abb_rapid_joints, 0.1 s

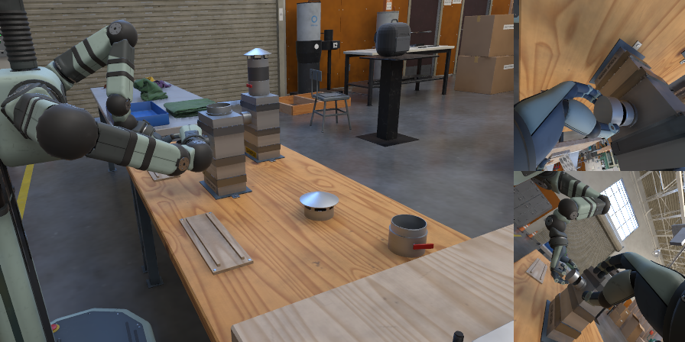R joints 116 81 37 114 -17 -48 -104, 410 -190 224, 17 76 -62, 11 61 78, 36, tips 13 15 104, 20 64 106, 6 64 105, -8 34 55. L joints 124 -10 44 134 54 58 -134, 458 14 169, 98 -21 6, -1 27 96, 46, tips 13 -8 105, 20 -68 105, 5 -67 105, -9 -36 47. Torso joints 677. Base. Camera 167 -1201 521, 38 86 -34, 91 -42 -4
T_ROB_R: MoveAbsJ [115.7,81.0,37.0,113.7,-16.7,-48.0,-103.6], vmax, fine, tool0;
T_ROB_R: g_MoveTo 36.3;
T_ROB_R: Set_thumb [12.7,15.1,104.4];
T_ROB_R: Set_index [19.6,64.0,105.7];
T_ROB_R: Set_middle [5.8,63.9,105.3];
T_ROB_R: Set_ring [-8.2,33.8,55.0];
T_ROB_L: MoveAbsJ [124.3,-9.8,44.1,133.8,53.7,58.5,-134.4], vmax, fine, tool0;
T_ROB_L: g_MoveTo 46.4;
T_ROB_L: Set_thumb [13.1,-8.5,104.7];
T_ROB_L: Set_index [20.2,-68.1,105.4];
T_ROB_L: Set_middle [5.3,-66.9,105.3];
T_ROB_L: Set_ring [-8.8,-35.8,46.7];
Set_torso [677.2];
Set_base [0.0,0.0,0.0];

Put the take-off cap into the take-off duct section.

T_ROB_R: MoveAbsJ [115.7,81.2,37.0,113.8,-16.6,-48.2,-103.7], vmax, fine, tool0;
T_ROB_R: Set_thumb [12.7,14.9,104.4];
T_ROB_R: Set_index [19.5,64.6,105.7];
T_ROB_R: Set_middle [5.8,64.0,105.3];
T_ROB_R: Set_ring [-8.2,33.7,54.2];
T_ROB_L: MoveAbsJ [124.4,-8.2,43.5,132.8,49.9,58.2,-139.3], vmax, fine, tool0;
T_ROB_L: g_MoveTo 31.5;
T_ROB_L: Set_thumb [14.0,-29.4,101.7];
T_ROB_L: Set_index [19.1,-57.5,104.3];
T_ROB_L: Set_middle [5.2,-55.2,102.4];
T_ROB_L: Set_ring [-8.8,-35.9,46.6];
Set_base [0.0,-0.1,0.0];
